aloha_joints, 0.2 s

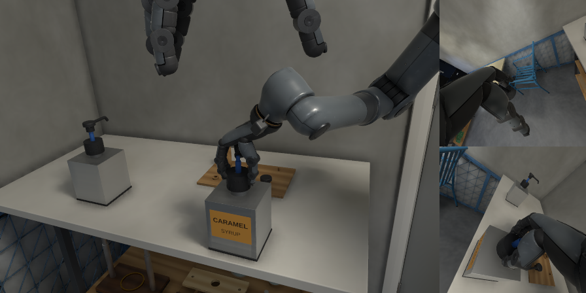R joints 8 34 -28 113 -3 -94 79, 527 -282 978, 1 0 -100, 70 -71 1, 47, tips 16 13 124, 26 76 125, 6 76 125, -13 42 57. L joints 68 52 -42 119 57 -100 68, 572 86 1291, 0 0 -100, -100 0 0, 96, tips 17 13 122, 29 -106 123, 6 -107 125, -18 -107 121. Torso joints 795. Base. Camera 620 358 1322, -8 -92 -39, -99 12 -6
[1.183, 0.911, -0.738, 2.078, 0.993, -1.754, 1.182, 1.00, 0.017, 0.013, 0.122, 0.029, -0.106, 0.123, 0.006, -0.107, 0.125, -0.018, -0.107, 0.121, 0.132, 0.597, -0.487, 1.974, -0.056, -1.640, 1.375, 0.48, 0.016, 0.013, 0.124, 0.026, 0.076, 0.125, 0.006, 0.076, 0.125, -0.013, 0.042, 0.057, 0.795, 0.000, 0.000, 0.000]

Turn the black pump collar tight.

[1.180, 0.915, -0.734, 2.085, 0.995, -1.755, 1.184, 1.00, 0.017, 0.013, 0.122, 0.029, -0.106, 0.123, 0.006, -0.107, 0.125, -0.018, -0.107, 0.121, 0.192, 0.484, -0.487, 1.891, -0.146, -1.821, 1.545, 0.33, 0.017, 0.026, 0.123, 0.025, 0.067, 0.124, 0.006, 0.067, 0.123, -0.013, 0.041, 0.057, 0.795, 0.000, 0.000, 0.000]
